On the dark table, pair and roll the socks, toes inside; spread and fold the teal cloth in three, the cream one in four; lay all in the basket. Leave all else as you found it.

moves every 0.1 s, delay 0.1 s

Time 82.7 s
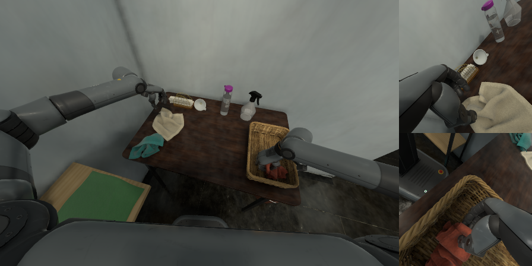C553 R581651317540591492411541517014t517535621i525563623m506567624r486565621e625561250 L442620394500600500444500417041t517482624i526424625m506424625r485424621e390557295 E503553

R502500500499500497500i500497500
R502501499499500497500t501504499i500497499m500497499r500497500
R503501499499500497500t501505499i500496500m500497500r500497500
R503501499499500497500m500497500r500497500
R502501500500500497500t500505499
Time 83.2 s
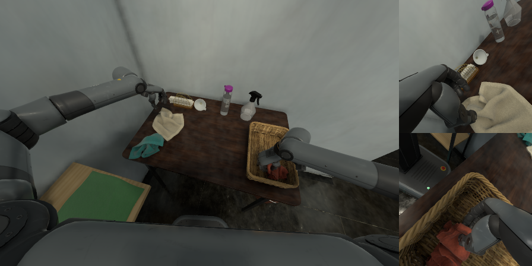C552 R582652316546588491413547517009t518537621i525561624m506563624r486560621e625562251 L442619394500600500444500417041t517482624i526424625m506424625r485424621e390557295 E503553

R501501500500500497500t500506498i500495498m500497499r500497500
R501500500t501507498m500497499
R501500500
R502498499500500503500i500495499
R503495499501500507500
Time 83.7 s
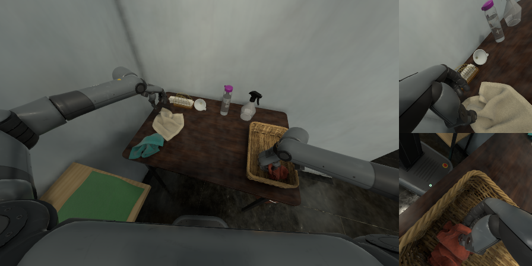C552 R583652316549587490415550517007t517537622i525560623m506561624r487557621e625562251 L442619394500600500444500417041t517482624i526424625m506424625r485424621e390557295 E503553

R504493499502500510500
R505492498502501511500m500497500
R505492499503501512500t501507498r500499500
R505492499503500512500
R506490498502500514500i500494499m500497499
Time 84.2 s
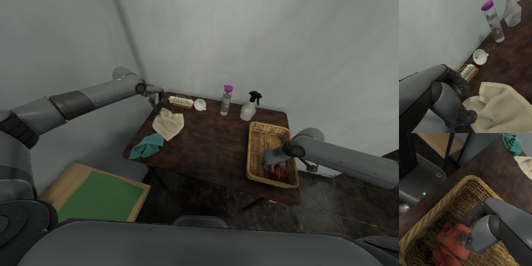C552 R585648316532594494407533519007t517537622i525560624m506561624r487557621e626554247 L442619394500600500444500417041t517482624i526424625m506424625r485424621e390557295 E503553

R506490498502501515500t501508498r500499499
R504493499502501510500
Ri499493498m500496499r500499500
Rt501509498r500499500
Rr500498500
